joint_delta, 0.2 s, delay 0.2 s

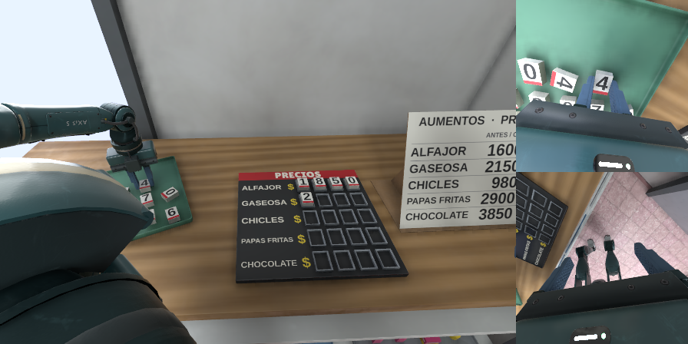R joints 112 38 -91 109 -69 96 -108, 396 -129 273, 0 0 -100, 0 -100 0, 110. L joints 78 98 -101 81 -85 67 43, 288 643 25, 1 1 -100, 87 -49 1, 27. Torso joints 421. Base. Head 40 40. Camera 94 55 508, 59 49 -64, 64 -77 0

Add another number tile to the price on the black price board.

L503506511506496514501473 B500500500
